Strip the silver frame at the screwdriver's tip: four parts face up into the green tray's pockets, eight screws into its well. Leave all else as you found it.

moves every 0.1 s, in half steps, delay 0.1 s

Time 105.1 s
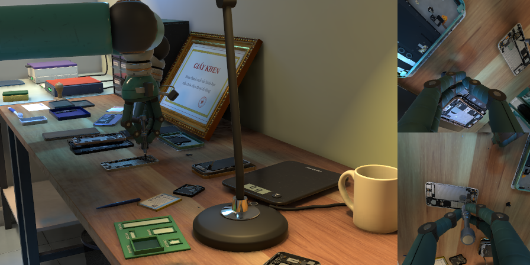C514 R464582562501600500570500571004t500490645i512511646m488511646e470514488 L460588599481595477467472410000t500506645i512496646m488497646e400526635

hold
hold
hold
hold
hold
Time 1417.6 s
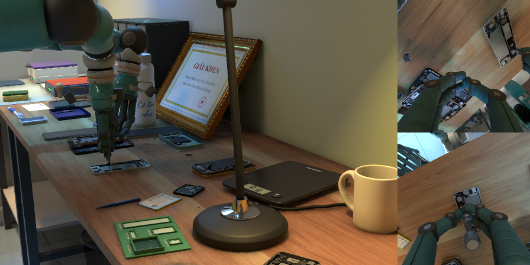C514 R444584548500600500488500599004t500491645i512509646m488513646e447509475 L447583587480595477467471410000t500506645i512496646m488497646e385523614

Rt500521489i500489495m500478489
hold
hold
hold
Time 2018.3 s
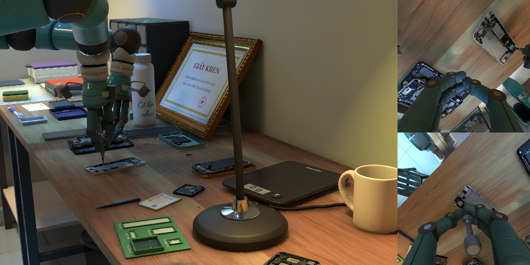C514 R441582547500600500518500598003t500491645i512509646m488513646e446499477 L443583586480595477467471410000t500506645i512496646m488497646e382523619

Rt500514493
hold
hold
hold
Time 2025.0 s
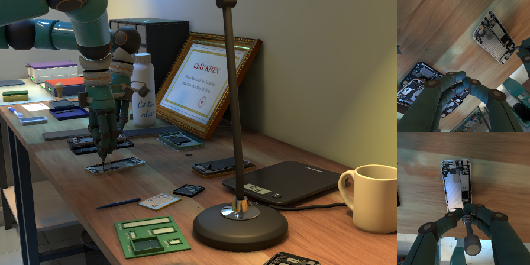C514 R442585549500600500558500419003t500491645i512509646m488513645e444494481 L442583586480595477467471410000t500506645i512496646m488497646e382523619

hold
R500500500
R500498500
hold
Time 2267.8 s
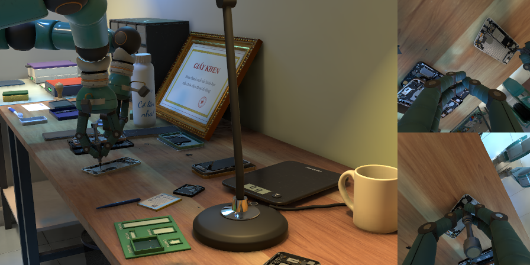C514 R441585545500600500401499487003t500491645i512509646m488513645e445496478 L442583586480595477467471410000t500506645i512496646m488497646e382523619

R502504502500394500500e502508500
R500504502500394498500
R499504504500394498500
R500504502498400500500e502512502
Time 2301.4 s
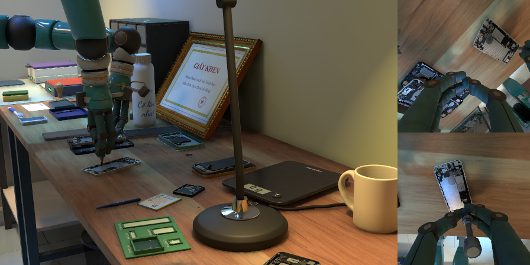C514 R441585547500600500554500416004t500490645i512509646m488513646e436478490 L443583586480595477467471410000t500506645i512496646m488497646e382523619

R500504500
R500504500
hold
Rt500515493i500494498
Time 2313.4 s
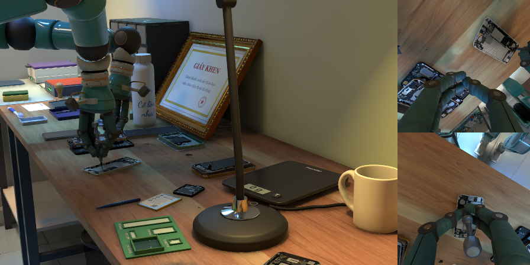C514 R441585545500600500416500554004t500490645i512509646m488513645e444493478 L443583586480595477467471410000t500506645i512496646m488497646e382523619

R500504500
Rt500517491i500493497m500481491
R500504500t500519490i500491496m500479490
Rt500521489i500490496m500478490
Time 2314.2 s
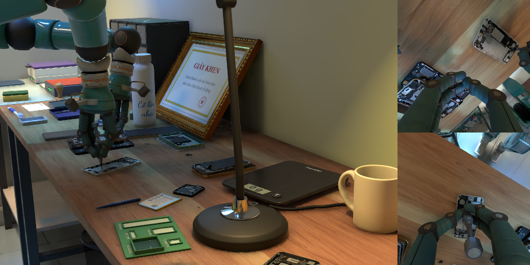C514 R441585545500600500416500554003t500491645i512509646m488513645e444493478 L442583586480595477467471410000t500506645i512496646m488497646e382523619

hold
hold
hold
hold
hold
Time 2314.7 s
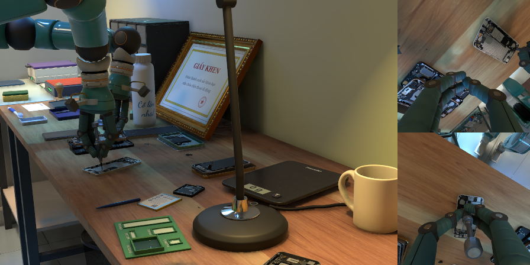C514 R441585545500600500416500554003t500491645i512509646m488513645e444493478 L442583586480595477467471410000t500506645i512496646m488497646e382523619

hold
hold
R500500500
R500496500
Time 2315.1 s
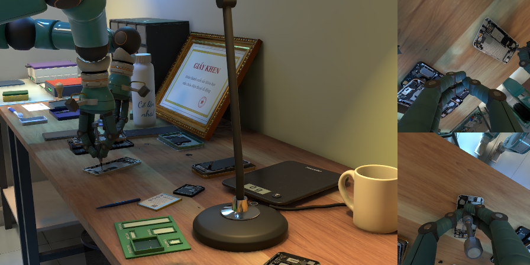C514 R441585545500600500416500554003t500491645i512509646m488513645e444493478 L442583586480595477467471410000t500506645i512496646m488497646e382523619

R500496500
Rt500515493i500494498m500482492
Rt500514493i500495498
R502502502
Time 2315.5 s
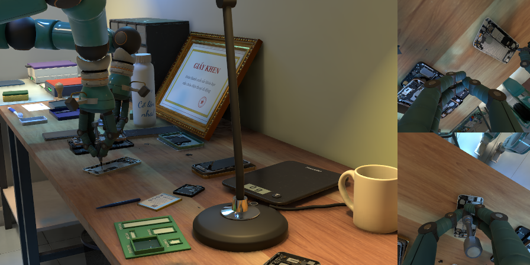C514 R441585545500600500416500554004t500490645i512509646m488513645e444493478 L443583586480595477467471410000t500506645i512496646m488497646e382523619

R502504502
R500504500
R500504500
R500506498
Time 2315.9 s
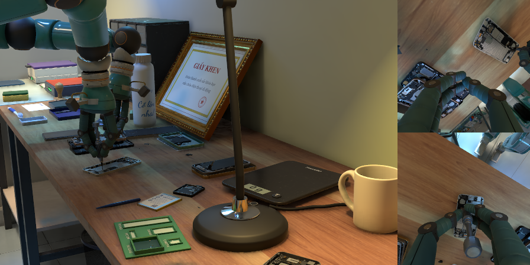C514 R441585546500600500416500554004t500490645i512509646m488513645e444493479 L443583586480595477467471410000t500506645i512496646m488497646e382523619

Rt500516492
Rt500518491i500492497m500480491
Rt500520490i500490496m500479490
Rt500521489m500478490
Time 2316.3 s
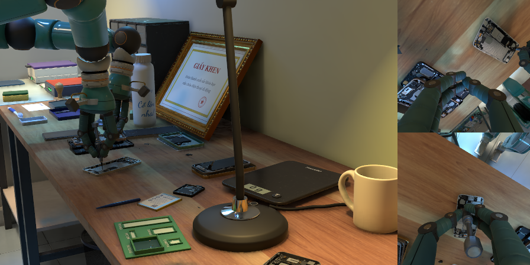C514 R441585546500600500416500554003t500491645i512509646m488513645e444493478 L442583586480595477467471410000t500506645i512496646m488497646e382523619

hold
hold
hold
hold
hold
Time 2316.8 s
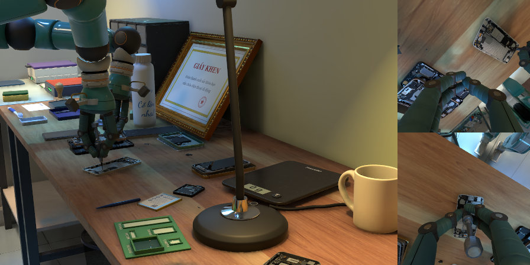C514 R441585546500600500416500554003t500491645i512509646m488513645e444493478 L442583586480595477467471410000t500506645i512496646m488497646e382523619

hold
hold
hold
hold
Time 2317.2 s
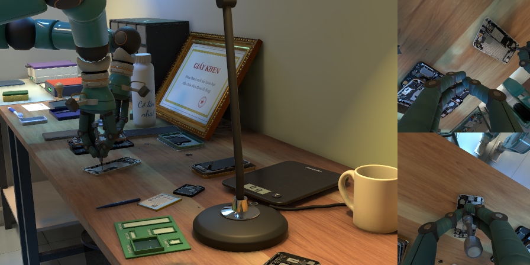C514 R441585546500600500416500554003t500491645i512509646m488513645e444493478 L442583586480595477467471410000t500506645i512496646m488497646e382523619

hold
R500500500
R500496500
R500494500
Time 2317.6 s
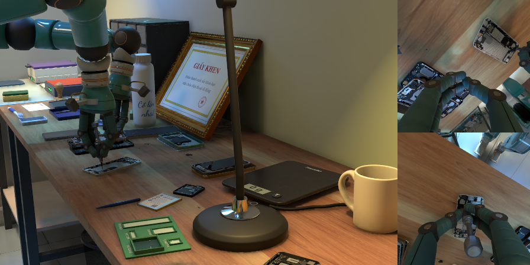C514 R441585545500600500416500554003t500491645i512509646m488513646e444493478 L442583586480595477467471410000t500506645i512496646m488497646e382523619

R500496500t500515493i500494498m500482492
Rt500514493i500495498
R500504500
R500506500
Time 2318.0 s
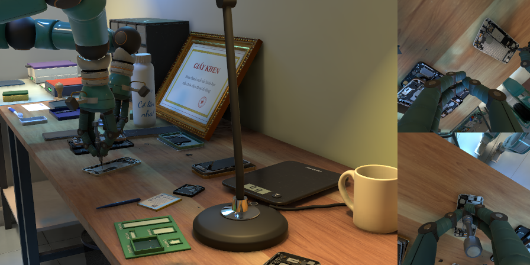C514 R441584545500600500416500554004t500490645i512509646m488513646e444493478 L443583586480595477467471410000t500506645i512496646m488497646e382523619

hold
R500504500
hold
Rt500515492i500494497
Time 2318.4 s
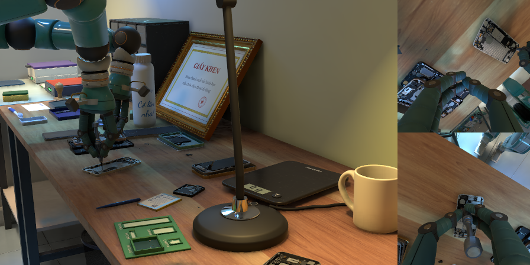C514 R441585546500600500416500554004t500490645i512509646m488513646e444494478 L442583586480595477467471410000t500506645i512496646m488497646e382523619

Rt500518491i500492497m500480491
Rt500520490i500490496m500478490
Rt500521489m500478489
hold
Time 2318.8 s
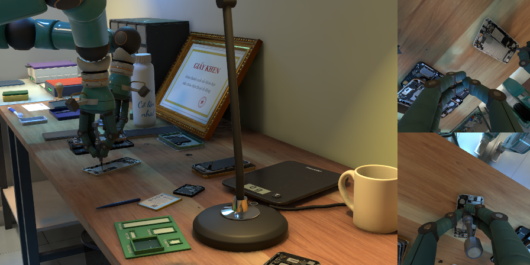C514 R441585546500600500416500554003t500491645i512509646m488513646e444494478 L442583586480595477467471410000t500506645i512496646m488497646e382523619

hold
hold
hold
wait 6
R500500500
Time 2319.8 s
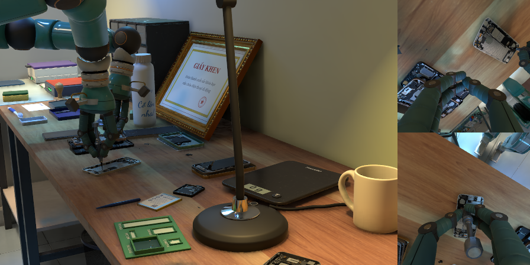C514 R441585546500600500416500554003t500491645i512509646m488513645e444494478 L442583586480595477467471410000t500506645i512496646m488497646e382523619

R500496498
Rt500518491i500491497m500479491
R500496500t500514493i500495498m500482492
R500500500
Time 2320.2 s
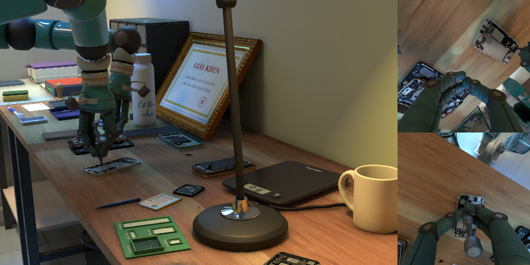C514 R441585545500600500416500554003t500491645i512509646m488513646e444493478 L443583586480595477467471410000t500506645i512496646m488497646e382523619

R500502500
R500504500
R500504500
R500504500
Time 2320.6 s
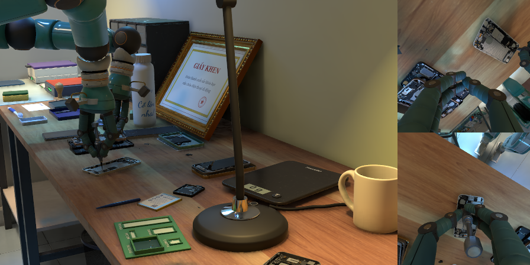C514 R441585545500600500416500554004t500490645i512509646m488513646e444494478 L443583586480595477467471410000t500506645i512496646m488497646e382523619

R500504500
Rt500515493i500494498
R500504500t500517492i500492497m500480491
Rt500520490i500490496m500478490
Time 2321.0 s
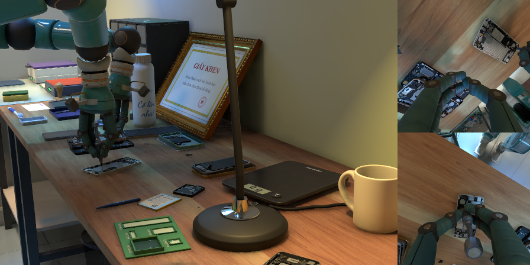C514 R441585545500600500416500554004t500491645i512509646m488513646e444494478 L442583586480595477467471410000t500506645i512496646m488497646e382523619

Rt500520489i500489495m500478489
hold
hold
hold
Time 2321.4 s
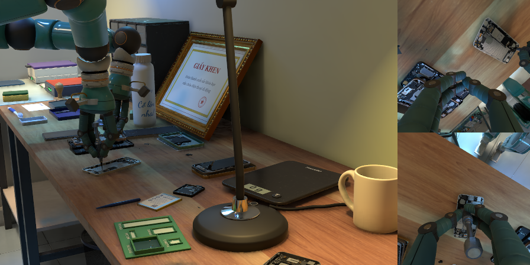C514 R441585545500600500416500554003t500491645i512509646m488513645e444494478 L442583586480595477467471410000t500506645i512496646m488497646e382523619

hold
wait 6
R500500500
R500496500
R500496500t500518491i500492497m500479491
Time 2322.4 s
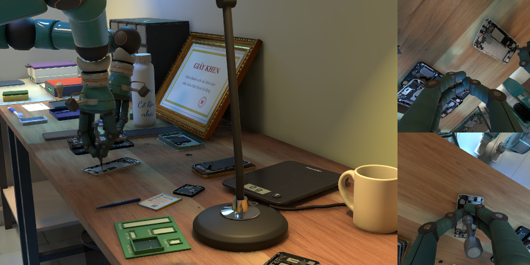C514 R441585545500600500416500554003t500491645i512509646m488513645e444494478 L443583586480595477467471410000t500506645i512496646m488497646e382523619

Rt500514493i500495498m500483492
hold
R500502500m500482492
R500504500
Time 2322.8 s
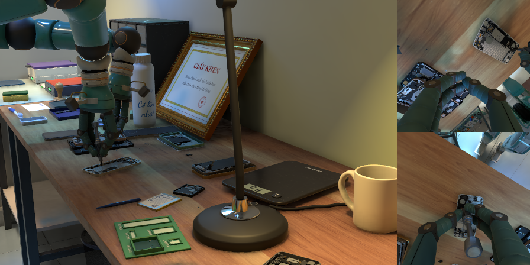C514 R441585545500600500416500554004t500490645i512509646m488513646e444494478 L443583586480595477467471410000t500506645i512496646m488497646e382523619

R500504500
R500504500
hold
R500504500t500515493i500494498
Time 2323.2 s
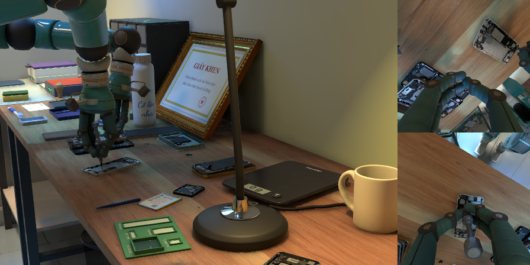C514 R441585546500600500416500554004t500490645i512509646m488513646e444494478 L442583586480595477467471410000t500506645i512496646m488497646e382523619

Rt500517492i500492497m500480491
Rt500520490i500490496m500478490
Rt500520489i500489495m500478489
hold
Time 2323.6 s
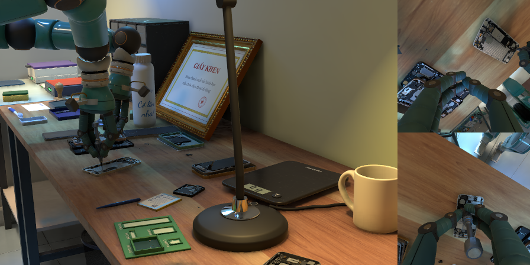C514 R441585546500600500416500554003t500491645i512509646m488513645e444494478 L442583586480595477467471410000t500506645i512496646m488497646e382523619

hold
hold
hold
hold
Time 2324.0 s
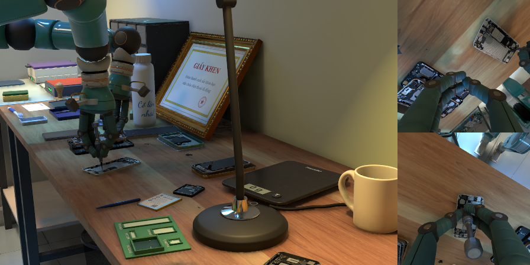C514 R441585546500600500416500554003t500491645i512509646m488513645e444494478 L442583586480595477467471410000t500506645i512496646m488497646e382523619

hold
hold
hold
hold
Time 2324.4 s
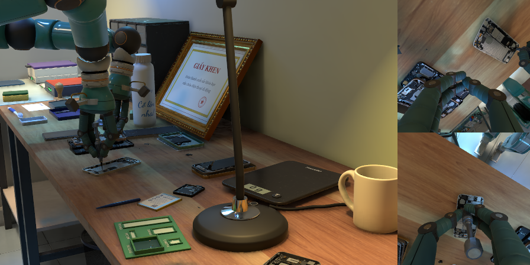C514 R441585546500600500416500554003t500491645i512509646m488513645e444494478 L442583586480595477467471410000t500506645i512496646m488497646e382523619

hold
R500504500500468500500e499498504
R502504500498436500500
R502504500498414500500
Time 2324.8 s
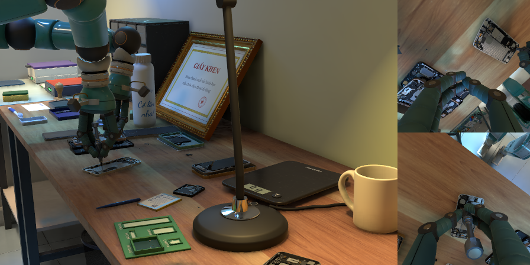C514 R441585546500600500406500534003t500491645i512509646m488513645e444494479 L442583586480595477467471410000t500506645i512496646m488497646e382523619

R504504499500402500500e504512497
R504504501500394500500
R502504502500392500500
R502504502498392500500e502510502
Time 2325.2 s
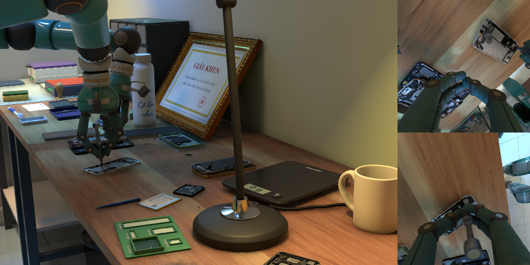C514 R442585546500600500408500461003t500491645i512509646m488513645e445497477 L442583586480595477467471410000t500506645i512496646m488497646e382523619

R502504502498394500500
R500504502500394500500
R500504502500400500500e502510500
R500504502500436500500
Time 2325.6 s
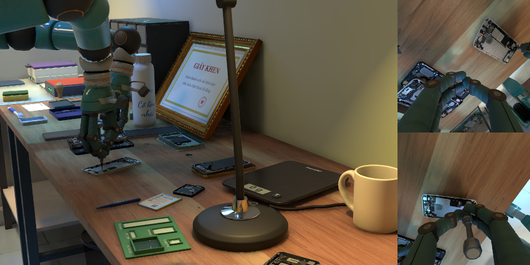C514 R442585546500600500452500412003t500491645i512509646m488513645e446498477 L442583586480595477467471410000t500506645i512496646m488497646e382523619

R500504500500474500500
hold
hold
hold
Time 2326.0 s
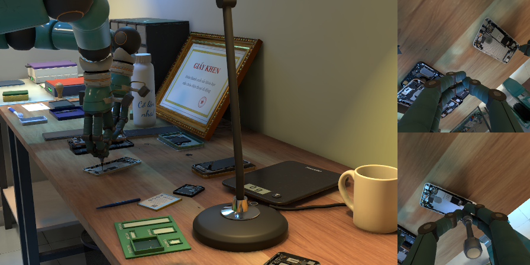C514 R442585547500600500471500404003t500491645i512509646m488513645e446498477 L442583586480595477467471410000t500506645i512496646m488497646e382523619

hold
hold
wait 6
R500500500
R500496500
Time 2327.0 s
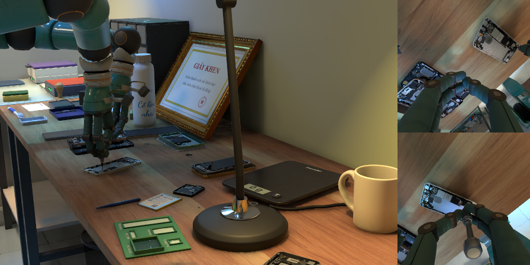C514 R442585547500600500471500404003t500491645i512509646m488513645e446498477 L442583586480595477467471410000t500506645i512496646m488497646e382523619

R500496500
Rt500515493i500495498m500482492
Rt500514493
R500498502
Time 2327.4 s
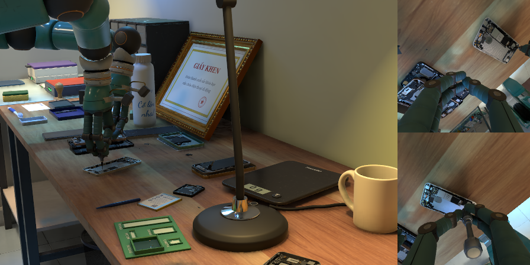C514 R442585547500600500471500404003t500490645i512509646m488513645e446498477 L443583586480595477467471410000t500506645i512496646m488497646e382523619

R500500502
R500504500
hold
R500504500
R500504500
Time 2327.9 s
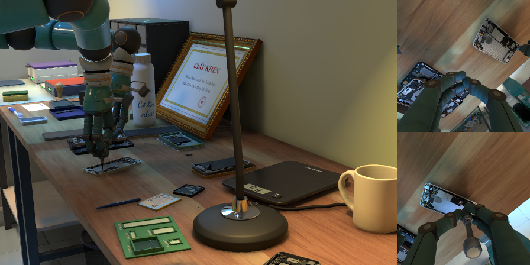C514 R442585547500600500470500404004t500490645i512509646m488513645e446499478 L443583586480595477467471410000t500506645i512496646m488497646e382523619

R498506500
Rt500516492i500493497m500481491
Rt500519490i500491496m500479490
Rt500521489i500490496m500478489
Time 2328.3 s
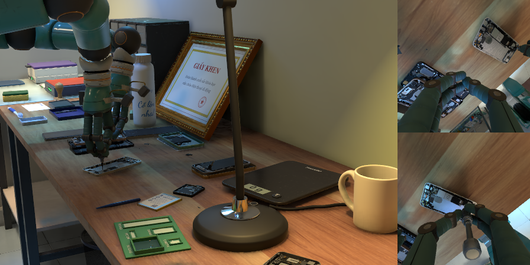C514 R442585547500600500470500404003t500490645i512509646m488513645e446499478 L442583586480595477467471410000t500506645i512496646m488497646e382523619

hold
hold
hold
hold
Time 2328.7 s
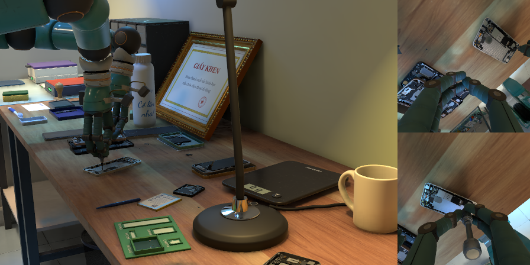C514 R442585547500600500471500404003t500491645i512509646m488513645e446499478 L442583586480595477467471410000t500506645i512496646m488497646e382523619

hold
hold
hold
hold
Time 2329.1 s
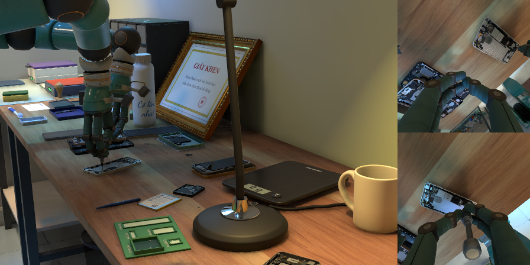C514 R442585547500600500471500404003t500491645i512509646m488513645e446499478 L442583586480595477467471410000t500506645i512496646m488497646e382523619

hold
hold
hold
R500500500
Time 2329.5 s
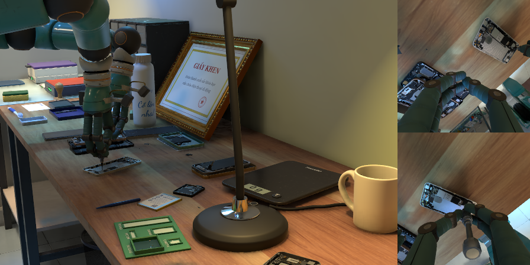C514 R442585547500600500471500404003t500491645i512509646m488513645e446499478 L442583586480595477467471410000t500506645i512496646m488497646e382523619

R500494500
hold
Rt500515493i500494498m500482492
R500500500t500514493i500495498
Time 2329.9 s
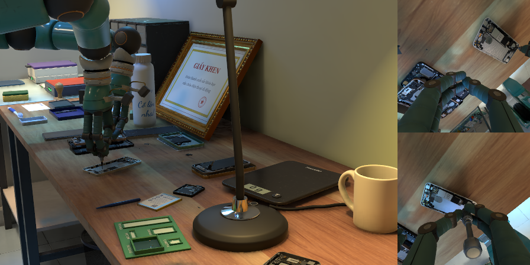C514 R442584547500600500471500404004t500490645i512509646m488513645e446498478 L443583586480595477467471410000t500506645i512496646m488497646e382523619

R502502500
R502504500
R500506500
hold
R500504500t500516493i500494498
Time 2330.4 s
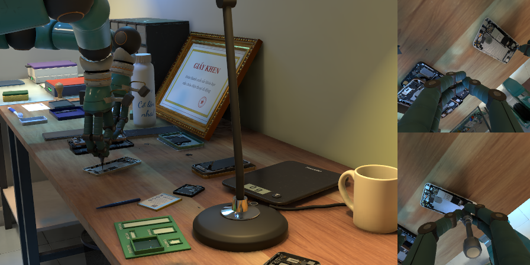C514 R442585547500600500471500404004t500490645i512509646m488513645e446499478 L443583586480595477467471410000t500506645i512496646m488497646e382523619

Rt500518491i500492497m500480491
Rt500520490i500491496m500479490
Rt500521489i500490496m500478490
Rm500478489
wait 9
R498500500
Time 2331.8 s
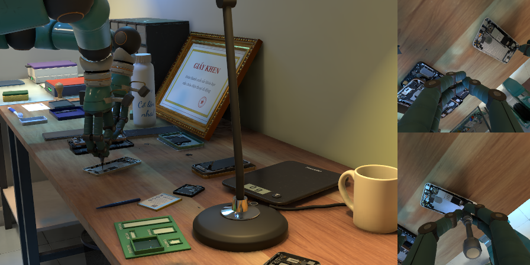C514 R442585547500600500471500404003t500491645i512509646m488513645e446499478 L442583586480595477467471410000t500506645i512496646m488497646e382523619

R498496500
R500496500
Rt500515493i500494498m500482492
Rt500514493i500495498
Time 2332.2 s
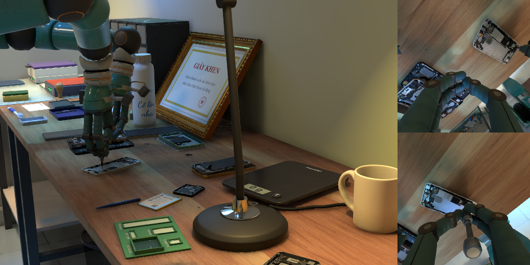C514 R442585547500600500471500404003t500490645i512509646m488513645e446499478 L443583586480595477467471410000t500506645i512496646m488497646e382523619

R500502500m500483492
R500504500
R500504500
R500504500
